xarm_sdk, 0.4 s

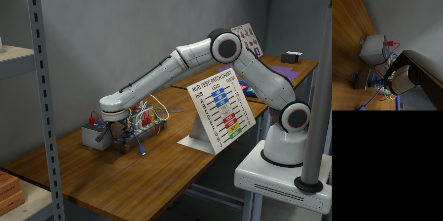R 656 190 961, -8 -70 -71, 95 -28 17, 0, tips 15 50 176, 24 74 176, 9 64 90, -14 61 79, -31 59 72. Base. Camera -199 1270 1560, 49 -80 -36, -85 -52 1
arm.set_servo_cartesian([656.0, 189.5, 960.9, 166.5, 43.0, 64.4])
arm.set_gripper_position(0)
arm.move_thumb(14.8, 50.3, 175.6)
arm.move_index(24.1, 74.0, 175.9)
arm.move_middle(9.2, 63.6, 89.5)
arm.move_ring(-14.2, 60.7, 79.3)
arm.move_little(-31.2, 59.4, 72.1)
base.move(0.0, 0.0, 0.0)

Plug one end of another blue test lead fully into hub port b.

arm.set_servo_cartesian([654.5, 189.3, 958.6, 168.7, 38.8, 64.9])
arm.move_thumb(22.8, 66.1, 171.5)
arm.move_index(25.7, 63.3, 171.9)
arm.move_middle(9.2, 63.0, 89.7)
arm.move_ring(-14.6, 60.7, 79.1)
arm.move_little(-30.7, 59.3, 72.2)
base.move(0.0, 0.1, 0.0)
